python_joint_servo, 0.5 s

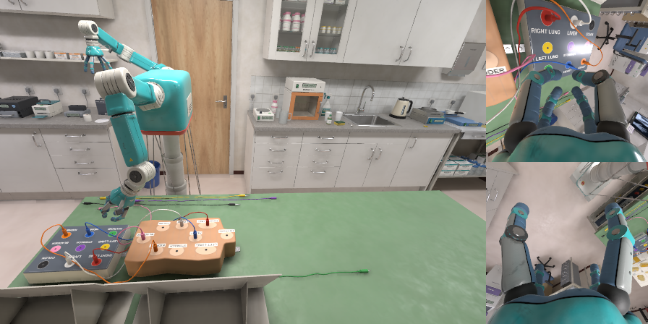R joints 104 45 -53 91 113 -115 -13, 398 -125 1448, -1 0 -100, 0 100 0, 126, tips 0 -73 123, 72 0 123, 0 72 123, -72 0 123. L joints -14 115 -90 99 75 54 -110, 85 685 1061, 62 1 -78, 48 79 39, 27, tips 0 20 123, 20 0 123, 0 -20 123, -20 0 123. Torso joints 668. Base. Camera -308 1350 1625, -10 -88 -47, -99 9 5
right.servo_j([1.816, 0.782, -0.932, 1.580, 1.971, -2.012, -0.231])
right.gripper.move(0.126)
right.move_thumb(0.000, -0.073, 0.123)
right.move_index(0.072, 0.000, 0.123)
right.move_middle(0.000, 0.072, 0.123)
right.move_ring(-0.072, 0.000, 0.123)
left.servo_j([-0.236, 2.004, -1.568, 1.730, 1.316, 0.937, -1.917])
left.gripper.move(0.027)
left.move_thumb(0.000, 0.020, 0.123)
left.move_index(0.020, 0.000, 0.123)
left.move_middle(0.000, -0.020, 0.123)
left.move_ring(-0.020, 0.000, 0.123)
torso.move(0.668)
base.move(0.000, 0.000, 0.000)

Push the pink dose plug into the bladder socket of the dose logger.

right.servo_j([1.817, 0.782, -0.932, 1.581, 1.971, -2.012, -0.231])
left.servo_j([-0.215, 1.993, -1.552, 1.788, 1.374, 0.943, -1.837])
left.move_middle(0.000, -0.021, 0.123)
left.move_ring(-0.019, 0.000, 0.123)
